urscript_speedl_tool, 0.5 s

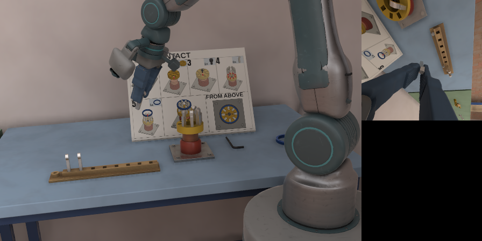R -132 293 1106, -32 92 24, -51 4 -86, 7. Camera 491, -1 32 95, 100 4 0

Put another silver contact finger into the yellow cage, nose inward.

speedl(in_tool([0.134, -0.151, -0.002, -0.34, 0.65, -1.13]), a=5)
rq_move(255)
